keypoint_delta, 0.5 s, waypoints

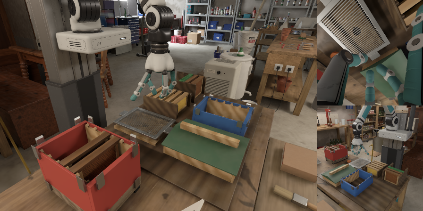R 7 290 651, 1 100 -2, 84 -2 -54, 26, tips 0 -21 147, 108 -35 133, 13 17 147, -12 17 146, -109 -36 133. Base. Camera 467, 0 47 88, 100 -1 0

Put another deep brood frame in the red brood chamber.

R611516666493500507500502502t500500500i506499495m500500500r500501501l496499496 B500500500
